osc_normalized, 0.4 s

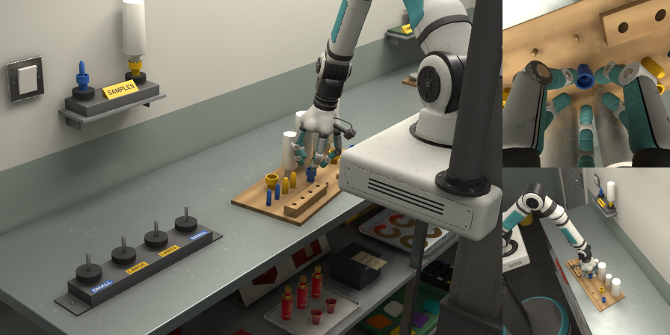R 500 -195 73, 12 7 -99, 88 45 14, 43, tips 0 -29 147, 28 -9 146, 17 23 147, -17 24 147, -28 -9 147. Base. Camera -490 1265 865, 57 -70 -42, -76 -64 4

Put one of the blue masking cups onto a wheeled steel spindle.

[-0.007, 0.003, -0.094, 0.000, 0.000, 0.000, 0.46, 0.000, 0.007, -0.003, 0.000, 0.000, 0.000, 0.000, 0.000, 0.000, 0.000, 0.000, 0.000, 0.007, 0.000, 0.000, 0.000, 0.000, 0.000]
